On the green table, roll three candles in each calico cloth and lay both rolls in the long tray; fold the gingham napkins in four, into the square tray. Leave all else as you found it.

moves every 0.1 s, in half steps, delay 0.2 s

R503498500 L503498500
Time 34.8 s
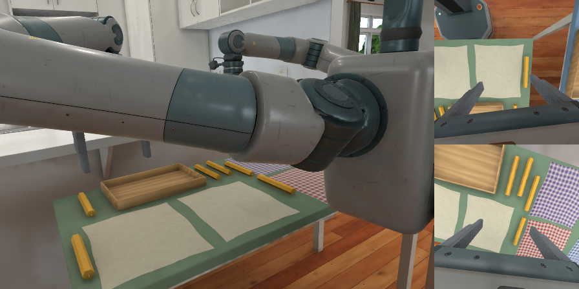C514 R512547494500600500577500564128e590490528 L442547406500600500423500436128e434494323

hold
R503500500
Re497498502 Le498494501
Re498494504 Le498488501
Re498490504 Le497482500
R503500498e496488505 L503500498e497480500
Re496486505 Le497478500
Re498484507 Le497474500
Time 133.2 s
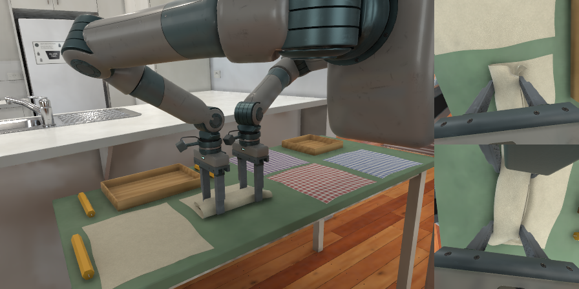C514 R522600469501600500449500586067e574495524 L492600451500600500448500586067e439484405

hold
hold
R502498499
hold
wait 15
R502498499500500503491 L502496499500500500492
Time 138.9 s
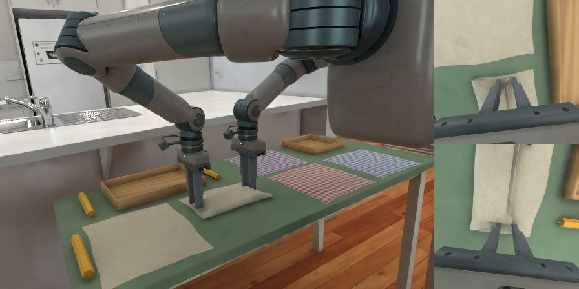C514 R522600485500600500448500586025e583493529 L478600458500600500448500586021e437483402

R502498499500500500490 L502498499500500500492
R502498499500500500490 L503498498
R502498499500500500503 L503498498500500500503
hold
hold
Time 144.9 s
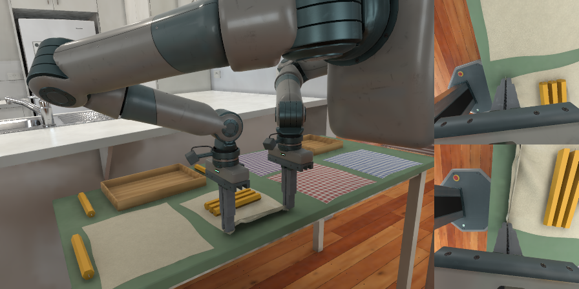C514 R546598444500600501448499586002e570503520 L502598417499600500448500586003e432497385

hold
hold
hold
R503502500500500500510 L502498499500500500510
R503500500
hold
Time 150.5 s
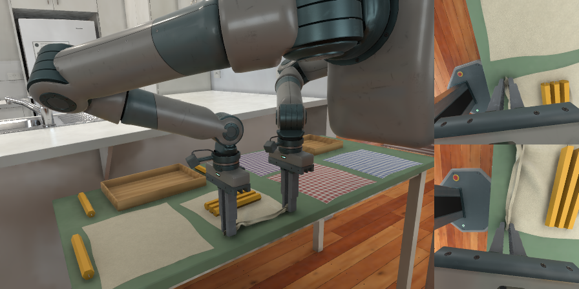C514 R547600444500600500448499586013e570504520 L502600417499600500448499586013e432499384

R503478500 L500480500
R502464503500500500503 L500466500
R504454505 L498454501
R500454507 L494450502500500500503
R490464510 L488458507
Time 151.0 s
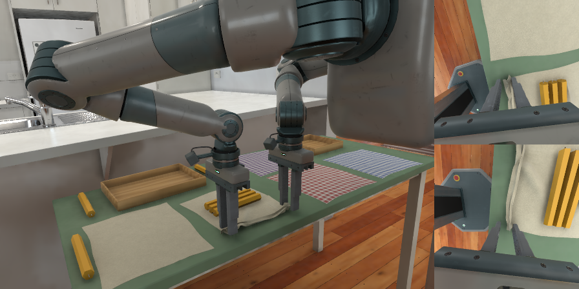C514 R547596444500600500448500586032e570501521 L502596417500600500448499586028e431496384

R475478516500498500505 L478470514
R449490525 L462478523
R428494537500496500500 L446484531500500500503
R406496545500496500500 L430484540
R395496551500496500505e486468495 L420486547e490458473
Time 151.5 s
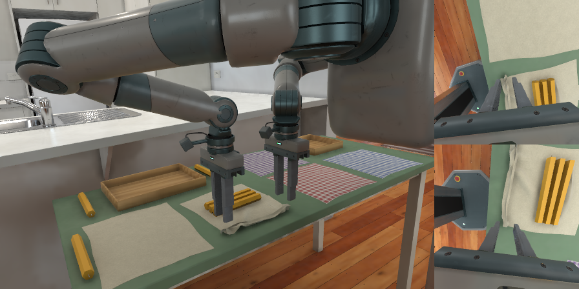C514 R541590448500600500448500585037e570494522 L497589420500600500448500586034e430488380

R385494553498496501500e480470490 L414488552e493458478
R382496556498494501500 L412490553500500500500
R388496554 L415490553
R399496548500496503500 L421490551
R417496539 L433492545
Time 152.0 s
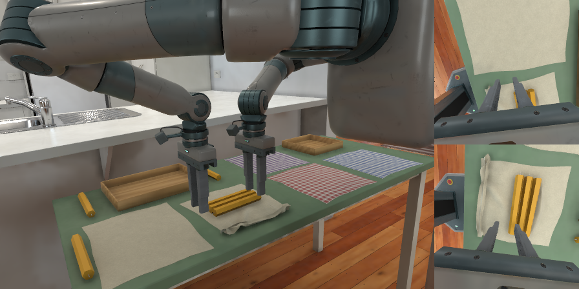C514 R519590459501600500445501583042e566489520 L480587430500600500448500586034e428481375

R437498529501498502500 L448494537
R460502520 L461496531
R477508512 L472496526
R486516508 L480498523
R491522504 L484498519
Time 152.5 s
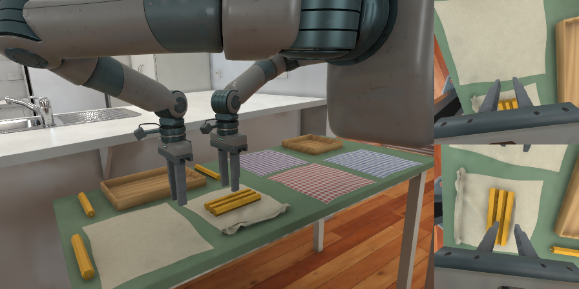C514 R504590465501600500443501582042e562490517 L467586438501600500448500586034e428479374

R494522502 L488498514
R498518501 L492498509
R500510500 L496498505
hold
hold
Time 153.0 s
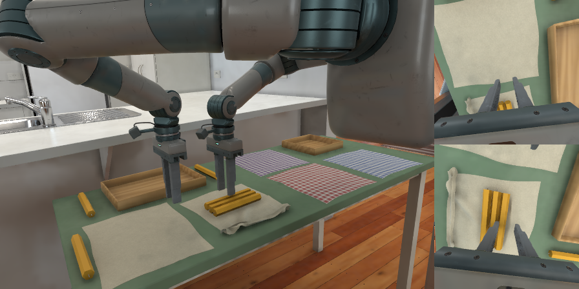C514 R502594466500600500443500582042e562493517 L464586441500600500448500586034e428479375

hold
R503500500
hold
R503502500
R503504498
R502504499
R503504500
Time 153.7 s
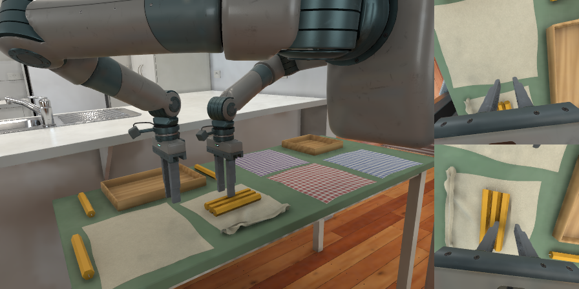C514 R502595466500600500443500582042e562493516 L464587442500600500448500586034e428479375

R501504502
R501506504
R499508506
R499506506
R498506504
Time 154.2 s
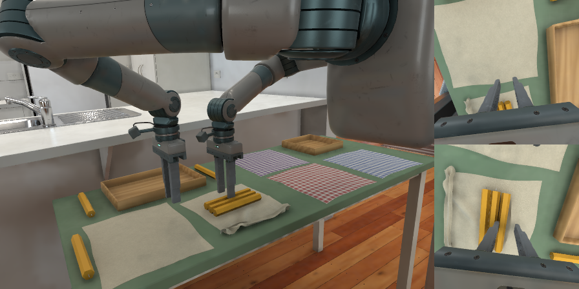C514 R502596467500600500443500582042e562494516 L464586442500600500448500586034e428479375

R500504503
R500504503e500500500
R500504503e500500500
R500504503e500500500
R501504502
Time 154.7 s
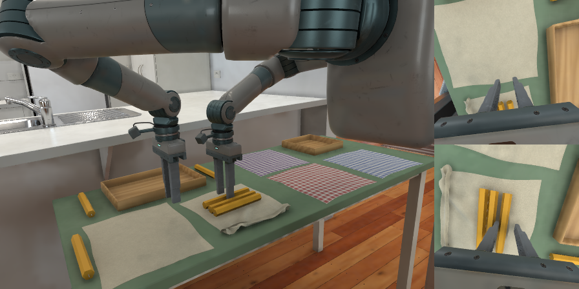C514 R501598468500600500443500582042e561495516 L464587442500600500448500586034e428479375

R501504502
R503506500
hold
R503504500
hold
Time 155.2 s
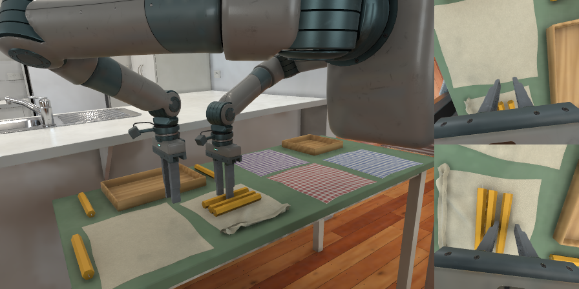C514 R501599468500600500443500582042e561495516 L464586442500600500448500586034e428479375

hold
hold
R503498498501500502496
R505498496501500502490
R504498495
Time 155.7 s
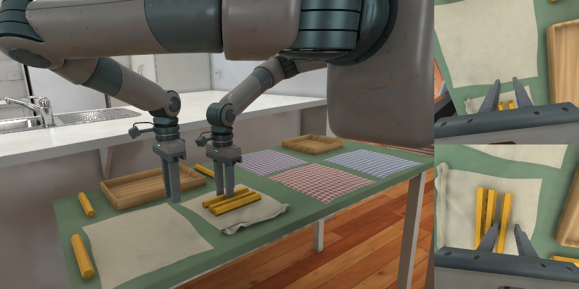C514 R501600468500600500443500582042e561496516 L464586442500600500448500586034e428479375

R505498494500500500494
R505498494
R505500494500500500494
R505500494
R505498494
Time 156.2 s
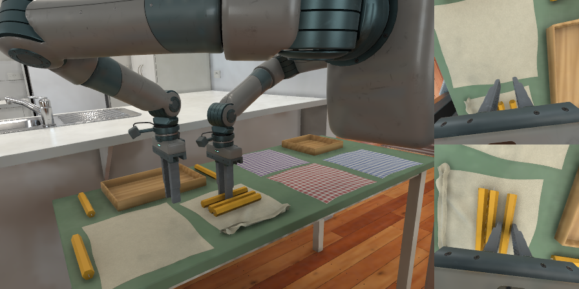C514 R501600467500600500443500582024e561496516 L464587442500600500448500586034e428479375

R506498495
R505500496500500500495
hold
hold
R503498500
hold
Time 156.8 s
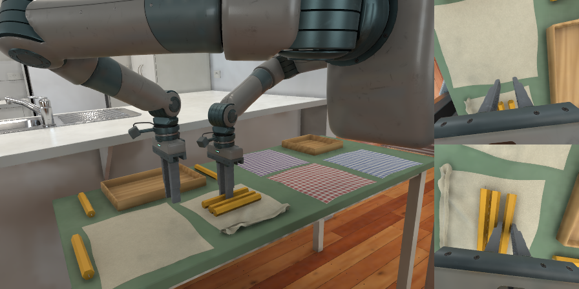C514 R502600466500600500443500582024e561496516 L464586442500600500448500586034e428479375

hold
R503490500
R503478498
R505468496498500501500
R506462495
R510466490
R512474486
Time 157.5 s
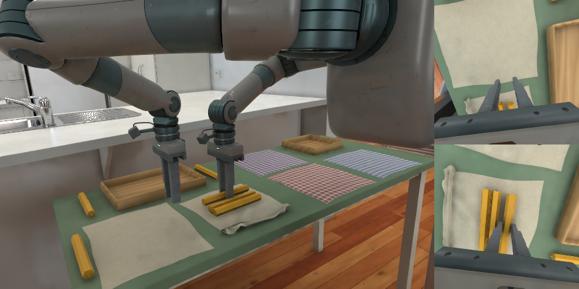C514 R502596466500600500443500582024e562493517 L464587442500600500448500586034e428479375

R514484482
R516488478
R516494478
R516496478e495498496
R517500480e495498496
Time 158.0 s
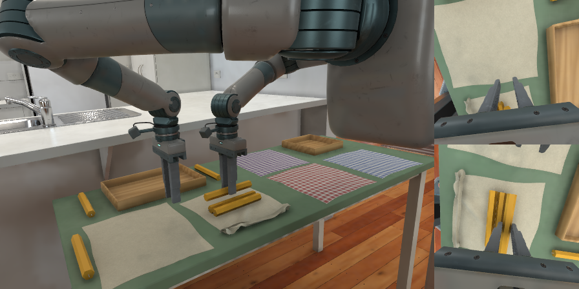C514 R505592462499600500443500582024e562491517 L464587442500600500448500586034e428479375

R516502481
R514504482
R512502486
hold
hold
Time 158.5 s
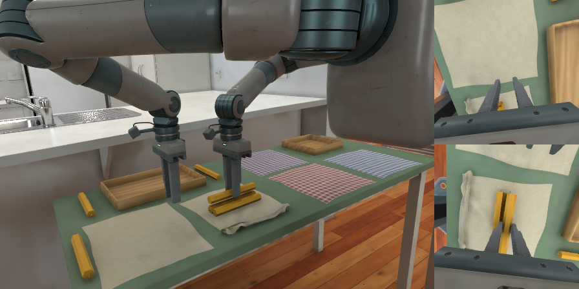C514 R507593459500600500443500582024e561491516 L464587442500600500448500586034e428479375

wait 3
R502500499
R502502499
hold
R502502499
R502502499
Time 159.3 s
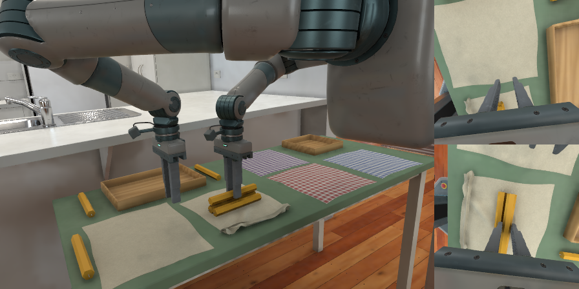C514 R508593458500600500443500582024e560492516 L464587442500600500448500586034e428479375

R503502500
R503502500502500499500
R503502500
R502502499
hold
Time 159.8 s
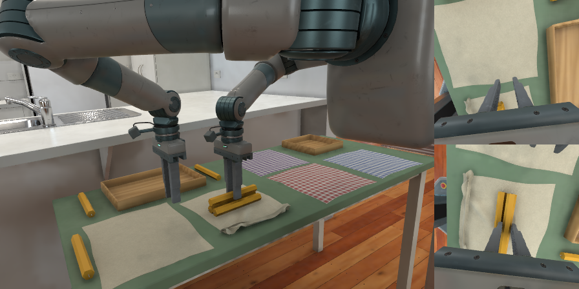C514 R508594458500600500443500582024e560492515 L464586442500600500448500586034e428479375

R503498500
R503498500
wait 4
R502498499500500500510
hold
hold
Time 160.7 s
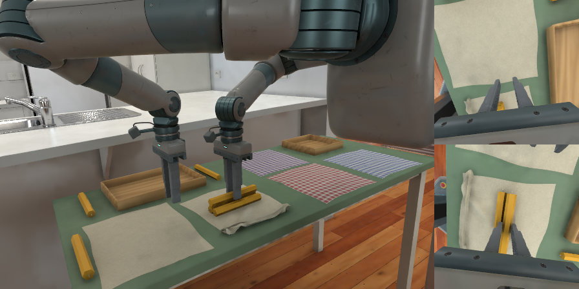C514 R508594458500600500443500582033e560492515 L464587442500600500448500586034e428479375

hold
R503494500 L503498500
R503484500 L502498503
R503474500 L505498506
R503466500 L506498511
R502468503 L509498516
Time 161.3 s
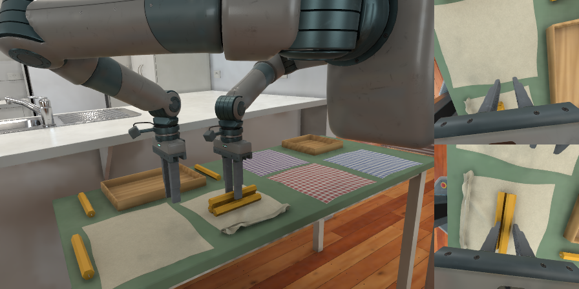C514 R508592458500600500443500582034e560491516 L464587442500600500448500586034e429479376

R505476516 L518500524
R506488535 L528502534500498500500
R511496559 L542504546500496500500
R513500578 L552506556500494500500
R514500589 L558506561500492500500
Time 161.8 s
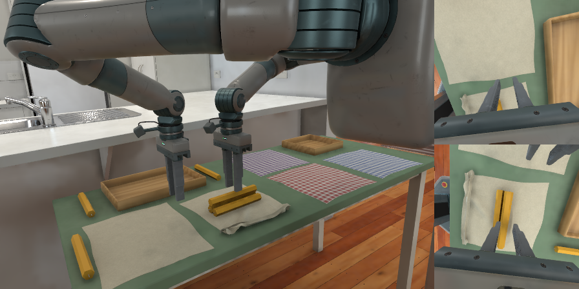C514 R508588463500600500443500582034e563488518 L468587448500600500448500585034e430480382

R514500589 L557506560e528510581
R513500575 L549504549501494502500
R511500554 L536502535
R507500532 L522500519
L510500507500498500500
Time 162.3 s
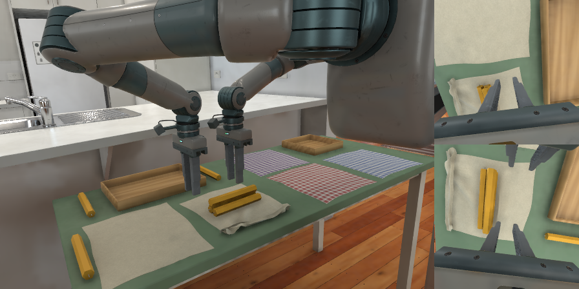C514 R511589479500600500443500582034e574487525 L478588459500600500444500583034e435482397

hold
hold
hold
Re500496500
Re499496498 L502500499e500502503
R502500499 Le502496506
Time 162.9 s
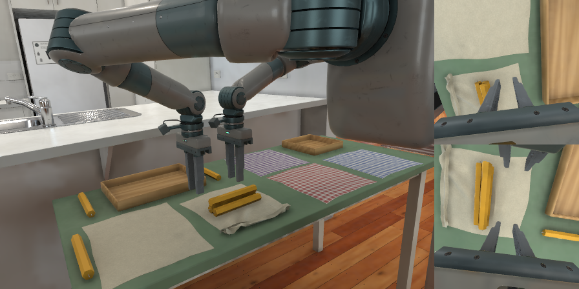C514 R511589481500600500443500582034e575487525 L479589460500600500443500582034e436482398

Re499496498 Le502498506
Re496490495 Le503494508
Re495482494 Le506488508
Re495484494 Le507484510
Re495486494 L502500499e507486510
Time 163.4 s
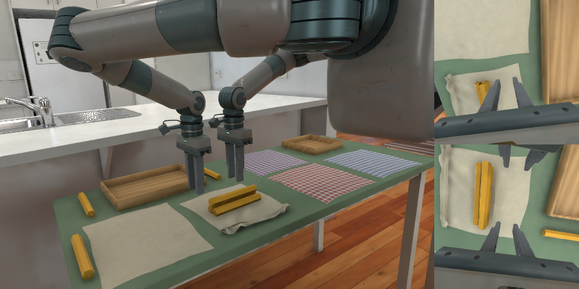C514 R511589481500600500443500582034e574485525 L479589460500600500443500582034e436481399

R502498499e496488495 Le507488510
Re496488495 Le506490508
R502496499e499490496 L503496500e505492506
Re500496497
hold
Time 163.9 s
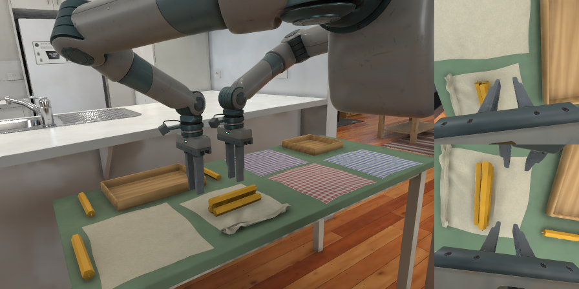C514 R511589481500600500443500582034e573483524 L479589460500600500443500582034e437478400

hold
hold
R499504506498500501500 L500504507
R496512515 L500512517
R494524525 L502524529
R492532533 L502532536
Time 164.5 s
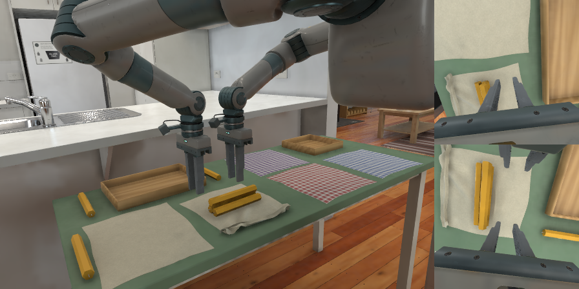C514 R511589481500600500443500582034e573482524 L479589460500600500443500582034e437478401

R492536533 L502536536
R493534528501500502500 L501534532
R494530519 L501530522
R499524508 L501524512
R500518503 L501518504
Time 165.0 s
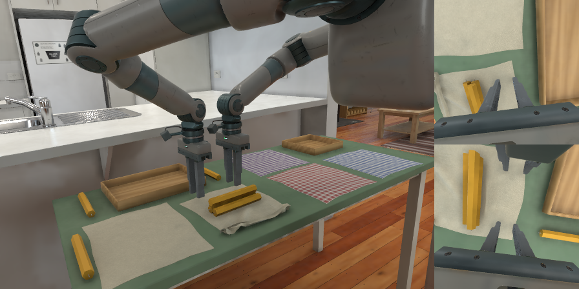C514 R509596488500600499443501582034e574487523 L479596467500600500443500582034e441484407

R500514500 L500512500
L502508499
L502504499
hold
hold
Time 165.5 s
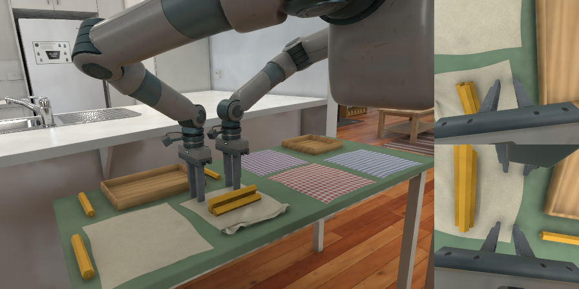C514 R508600489499600500443500582034e574490523 L479600468500600500443500582034e442486407

hold
R502500499
R502502499 L502502499
R502504499 L502504499
R502504499 L502506499
R502504499500500500494 L502504499500502500493
hold
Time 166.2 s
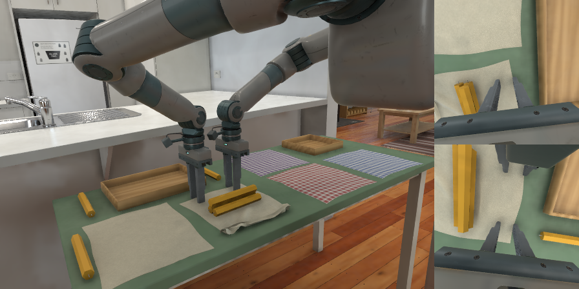C514 R508600489499600500443500582033e574490522 L479600468500600500443500582034e442486407

R502504499500500500493
L502504499500500500500
R502504499500500500497 L502504499500500500493
hold
L500502497
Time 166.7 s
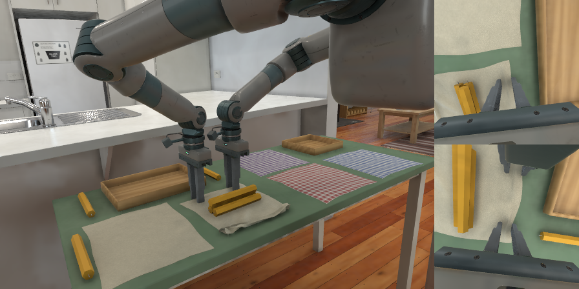C514 R508600489499600500443500582022e574490522 L479600469500600500444500583021e442487407

hold
R502504499500500500494 L500504497500500500497
L502504499500500500497
hold
hold
R504504499500500500495 L500504497500500500493
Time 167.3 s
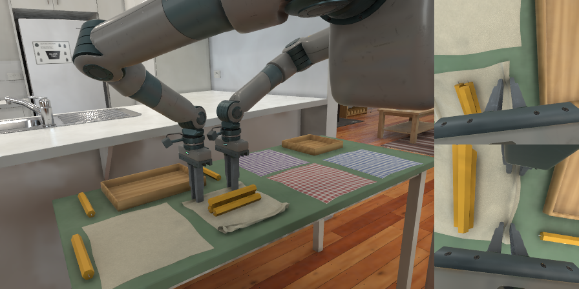C514 R508600489499600500443500582017e574490522 L479600469500600500444500583018e442487407

hold
L500502497
hold
R504504499500500500497 L500504497500500500497
R504504499500500500505
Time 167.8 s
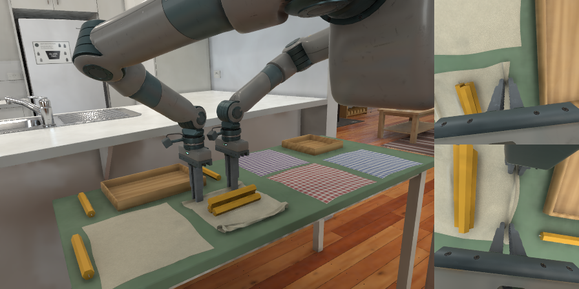C514 R508600489499600500443500582012e574490522 L479600469500600500444500583012e442487407

hold
hold
R502504499500500500505 L500504497500498500497
hold
L502504499500500500505
